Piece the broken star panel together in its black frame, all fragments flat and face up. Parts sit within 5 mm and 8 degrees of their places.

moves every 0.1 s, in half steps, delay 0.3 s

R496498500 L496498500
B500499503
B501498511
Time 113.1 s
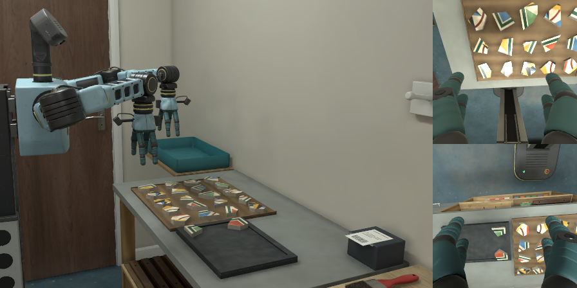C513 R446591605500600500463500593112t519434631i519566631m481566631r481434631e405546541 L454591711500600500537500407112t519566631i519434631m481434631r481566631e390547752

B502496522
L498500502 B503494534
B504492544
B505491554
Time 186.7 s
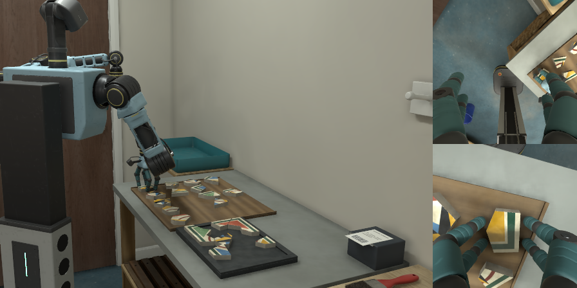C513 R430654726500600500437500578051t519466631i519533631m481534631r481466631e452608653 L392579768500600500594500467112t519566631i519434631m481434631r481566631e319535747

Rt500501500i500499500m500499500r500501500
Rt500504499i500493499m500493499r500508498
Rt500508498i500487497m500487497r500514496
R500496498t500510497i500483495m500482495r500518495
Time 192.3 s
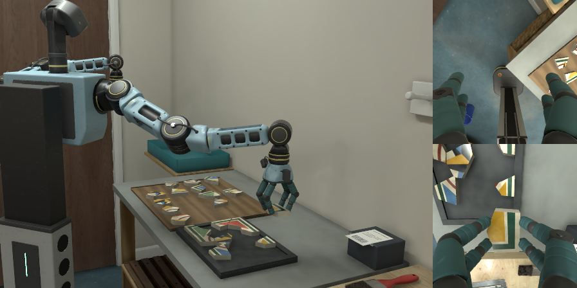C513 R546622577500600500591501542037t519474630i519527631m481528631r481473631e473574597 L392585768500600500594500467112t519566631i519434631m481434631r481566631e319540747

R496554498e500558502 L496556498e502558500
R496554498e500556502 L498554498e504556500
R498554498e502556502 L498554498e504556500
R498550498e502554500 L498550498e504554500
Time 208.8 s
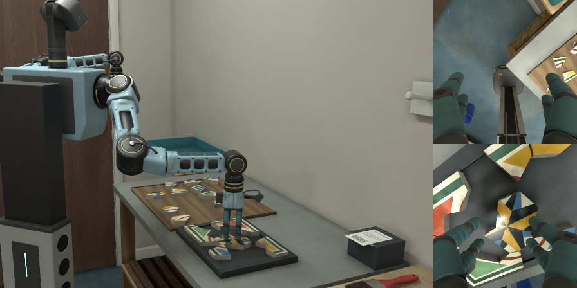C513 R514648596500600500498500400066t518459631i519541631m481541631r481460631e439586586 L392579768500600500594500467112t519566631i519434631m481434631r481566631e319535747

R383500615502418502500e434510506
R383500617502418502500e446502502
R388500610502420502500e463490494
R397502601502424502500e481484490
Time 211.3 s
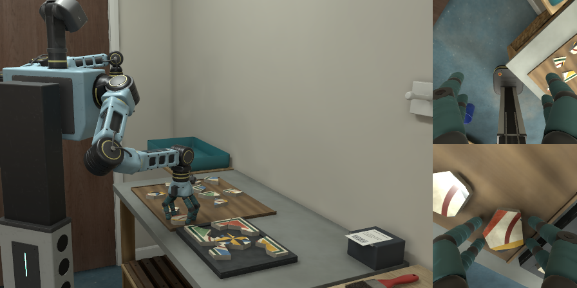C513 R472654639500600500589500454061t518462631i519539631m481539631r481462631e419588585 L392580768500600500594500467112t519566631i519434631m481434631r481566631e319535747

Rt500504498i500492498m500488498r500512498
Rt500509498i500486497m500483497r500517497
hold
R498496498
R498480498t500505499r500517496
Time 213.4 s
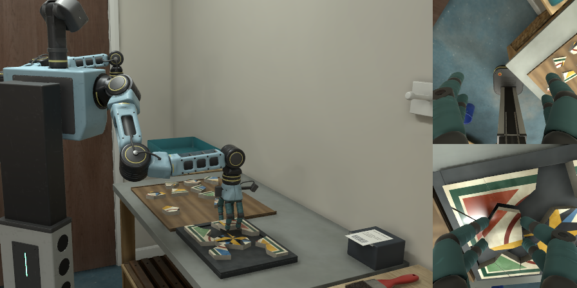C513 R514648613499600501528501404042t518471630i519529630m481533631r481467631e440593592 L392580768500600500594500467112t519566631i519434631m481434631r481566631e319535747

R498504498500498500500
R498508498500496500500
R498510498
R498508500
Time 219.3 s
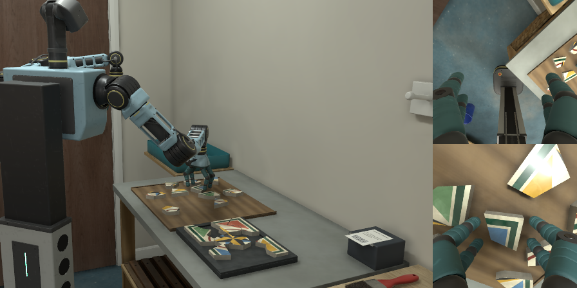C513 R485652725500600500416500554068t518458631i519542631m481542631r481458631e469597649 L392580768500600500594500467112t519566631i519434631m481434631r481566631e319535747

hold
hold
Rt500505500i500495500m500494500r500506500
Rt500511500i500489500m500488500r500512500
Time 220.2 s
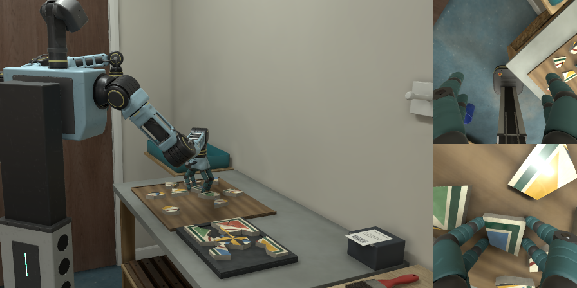C513 R485654725500600500416500554055t518465632i519536632m481532631r481468631e469597649 L392580768500600500594500467112t519566631i519434631m481434631r481566631e319535747

R496480498i500484497r500511498
R498462496m500490498
R500454482500498500500
R504458463500496500500
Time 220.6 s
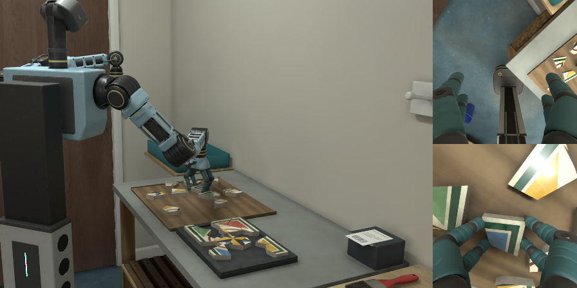C513 R485654725500600500416500554053t518465631i519535631m481530631r481470630e469597649 L392580768500600500594500467112t519566631i519434631m481434631r481566631e319535747

R511470424500490500500
R517480387500484500500
R523490352500478500500e524458360
R525494334500472500500e516440345
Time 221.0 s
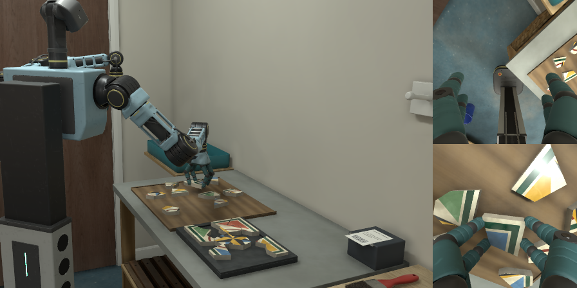C513 R485648721500600500415500553053t518465631i519535631m481530631r481471630e471596647 L392580768500600500594500467112t519566631i519434631m481434631r481566631e319535747

R526496326498468500500e500432343
R525498324498462500500e476436350
R525498324498460500500e447450359
R527498322498460498500e422464370
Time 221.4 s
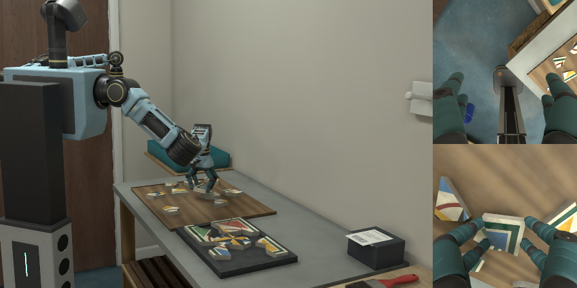C513 R489646697500600501409500541053t518466631i519535631m481530631r481471630e475590625 L392579768500600500594500467112t519566631i519434631m481434631r481566631e319535747

R531496319498460498500e392490388
R533496317498460496500e371514411
R530498315496462498500e362532438
R528500315496462498500e367538461
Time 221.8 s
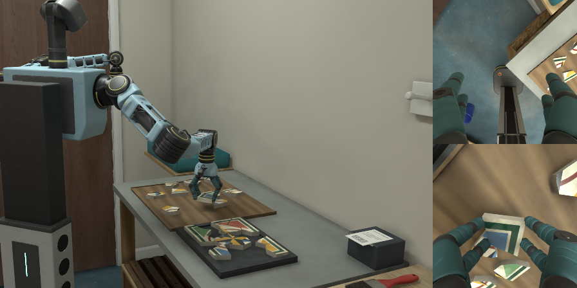C513 R493646668499600502402499519053t518466631i519535631m481530631r481471630e467581599 L392580768500600500594500467112t519566631i519434631m481434631r481566631e319535747

R526502316496462498500e381540484
R526502316498460498500e403530493
R524502316498460498500e429518496
R525502318498460498500e453506497
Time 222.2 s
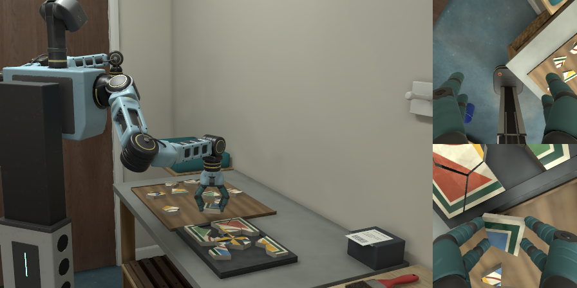C513 R499645638500600501400500496053t518466631i519535631m481530631r481471630e445584587 L392579768500600500594500467112t519566631i519434631m481434631r481566631e319535747

R525502318496460498500e475498495
R525502318496460498500e494498499
R525502318498464500500e511488493
R525502320498466500500e528492499
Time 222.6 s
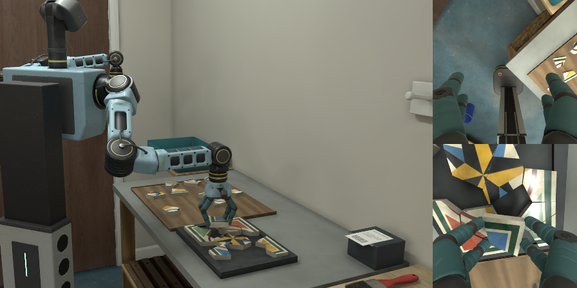C513 R504645608500600501404500473053t518466631i519535631m481530631r481471630e431588586 L392579768500600500594500467112t519566631i519434631m481434631r481566631e319535747

R522506330498472498500e540484495
R520510347498476498500e546478495
R514512380498484498500e544476495
R508510416498490498500
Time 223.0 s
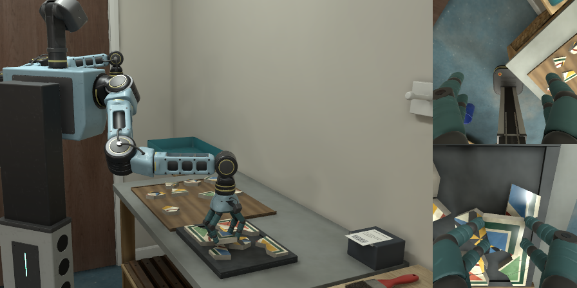C513 R509646578499600501412500453053t518466631i519535631m481530631r481471630e432586585 L392580768500600500594500467112t519566631i519434631m481434631r481566631e319535747

R501506454
hold
hold
hold
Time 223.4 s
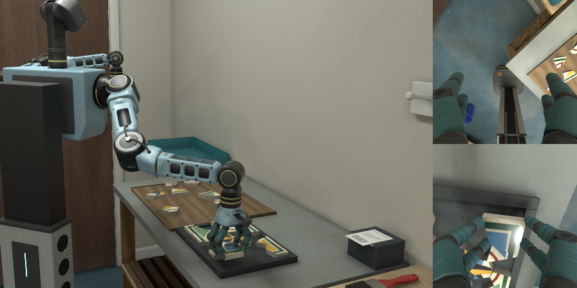C513 R512648559500600501416500445053t518466631i519535631m481530631r481471630e440583584 L392579768500600500594500467112t519566631i519434631m481434631r481566631e319535747

R498500498498500500500
hold
R500502498
R498506498
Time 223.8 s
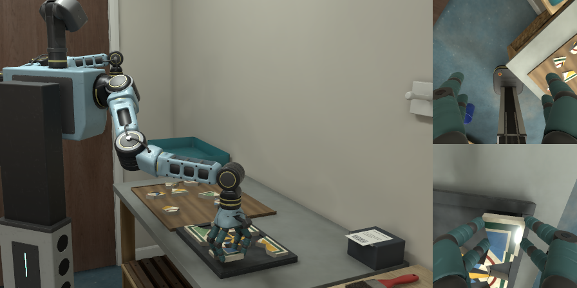C513 R512648557500600500417500445053t518466631i519535631m481530631r481471630e441582584 L392580768500600500594500467112t519566631i519434631m481434631r481566631e319535747

R498510498
R498510500
R498510500
R496510502
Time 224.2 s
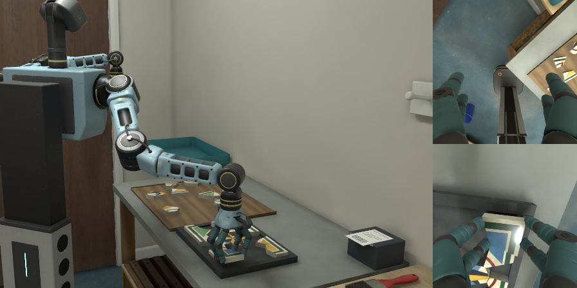C513 R512649557500600500417500445053t518466631i519535631m481530631r481471630e441582584 L392580768500600500594500467112t519566631i519434631m481434631r481566631e319535747

R496510502
hold
hold
hold
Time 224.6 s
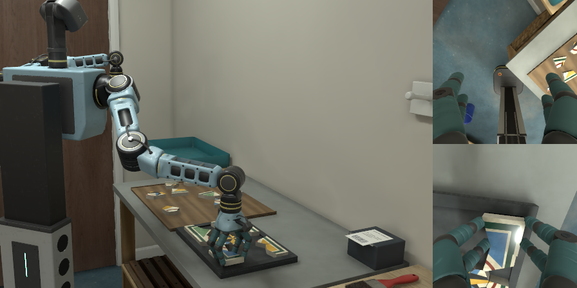C513 R512651557500600500417500445053t518466631i519535631m481530631r481471630e441583584 L392580768500600500594500467112t519566631i519434631m481434631r481566631e319535747

hold
R496498498
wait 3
R498498500500498500500
hold
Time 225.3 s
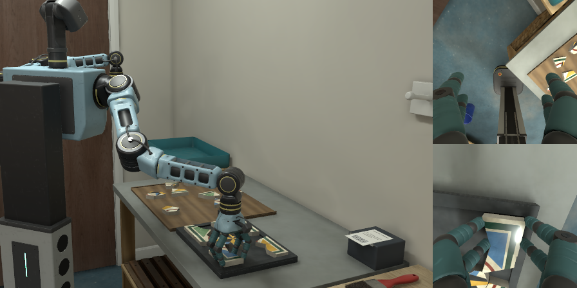C513 R512651557500600500417500445053t518466631i519535631m481530631r481471630e441583585 L392580768500600500594500467112t519566631i519434631m481434631r481566631e319535747

hold
hold
Rt500507499i500488498m500492499r500508498
Rt500502500i500496500m500497500r500503500
R496496500t500499500i500501500m500501500r500499500
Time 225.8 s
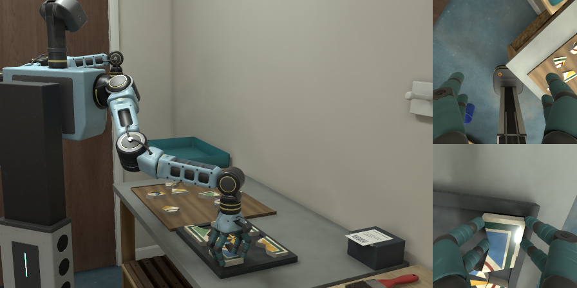C513 R512651558500600500417499444053t518465631i519535631m481530631r481471630e441583585 L392580768500600500594500467112t519566631i519434631m481434631r481566631e319535747

Rt500497500i500503500m500503500r500497500
Rt500496500i500504500m500504500r500496500
R498498498
Rt500499500i500501500m500505500r500494500
hold
Ri500499500
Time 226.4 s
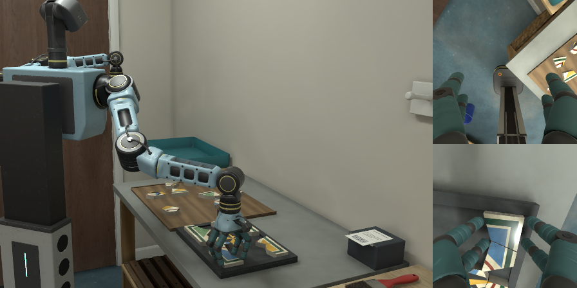C513 R511651558500600500417499444060t518462631i519538631m481533631r481467631e441583584 L392580768500600500594500467112t519566631i519434631m481434631r481566631e319535747

R498498500m500502500
R498494500
R498492498
R496488500
R496486515
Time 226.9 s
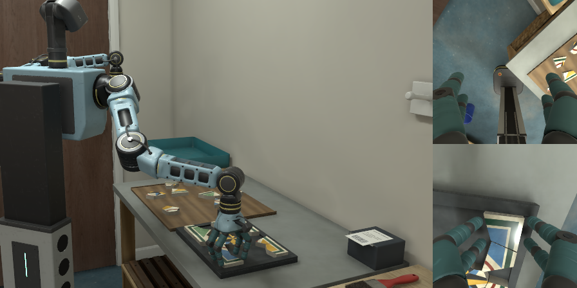C513 R512651558500600500417499444061t518461631i519539631m481537631r481463631e441583584 L392580768500600500594500467112t519566631i519434631m481434631r481566631e319535747

R494484533502498500500
R492486569502496500500
R488490604500494500500e465526508
R484494639500492500500e463534514
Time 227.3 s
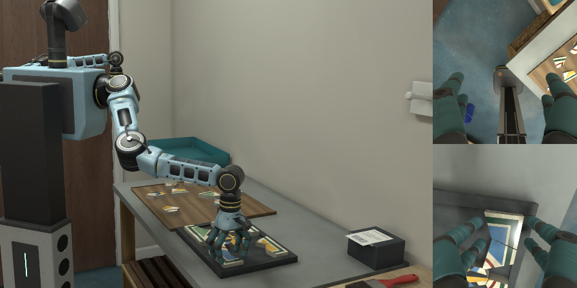C513 R511649558500600500417500444061t518461631i519539631m481538631r481462631e440583584 L392580768500600500594500467112t519566631i519434631m481434631r481566631e319535747

R483496659500490500500e468538522
R482498669502488500500e481534524
R482498673502486500500e493532527
R482500673502482502500e505530528
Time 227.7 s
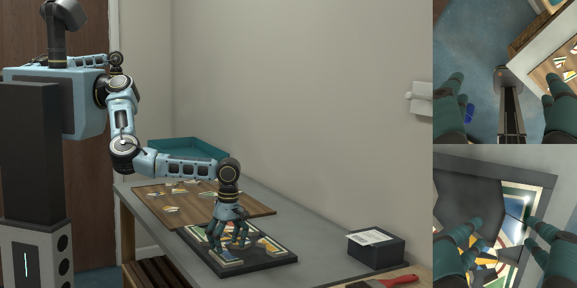C513 R510648573500600499419500442061t518461631i519539631m481538631r481462631e435586585 L392579768500600500594500467112t519566631i519434631m481434631r481566631e319535747

R480500674502480502500e518530530
R480498674504478502500e528530533
R480498674504476500500e539528538
R482496673502476500500e558514531
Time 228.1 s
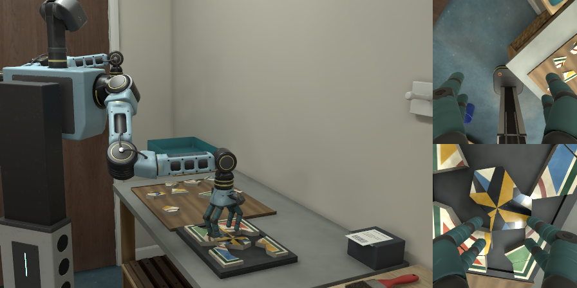C513 R508648602500600498424499435061t518461631i519538631m481538631r481462631e432592589 L392580768500600500594500467112t519566631i519434631m481434631r481566631e319535747

R483498675502476500500e573506536
R482498673502476502500e591494538
R480498674502478502500e597496553
R480498672502480502500e593504572
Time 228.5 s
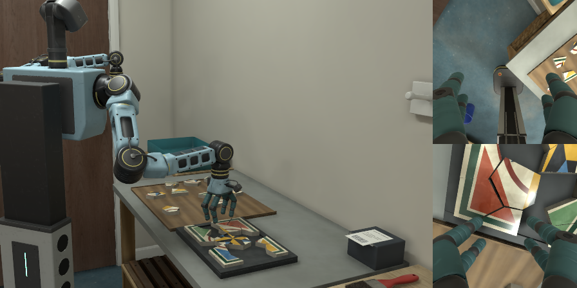C513 R505648631500600499433500426061t518461631i519538631m481538631r481462631e438596594 L392580768500600500594500467112t519566631i519434631m481434631r481566631e319535747

R480498674502482500500e595500587
R482498673502484500500e592496600
R484498671502486500500e580498615
R485500659502490500500e557506622
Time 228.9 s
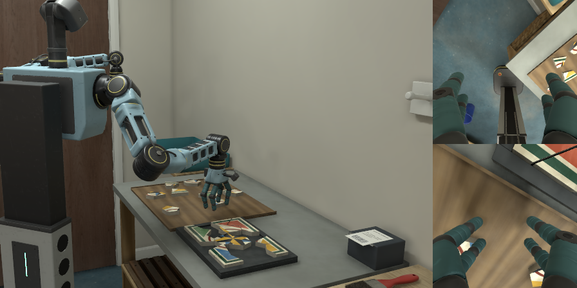C513 R502648661500600499443499418061t518461631i519538631m481538631r481462631e453596603 L392580768500600500594500467112t519566631i519434631m481434631r481566631e319535747

R487500643504492500500e534510621
R489500608504494500500
R493502575e514500567
R495500539e510496537
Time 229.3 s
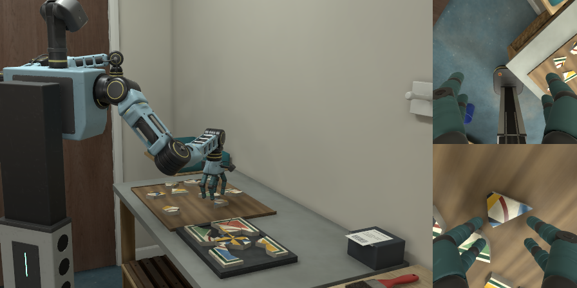C513 R500648690500600499450499413061t518461631i519538631m481538631r481462631e467596621 L392580768500600500594500467112t519566631i519434631m481434631r481566631e319535747

R498500516
hold
hold
hold
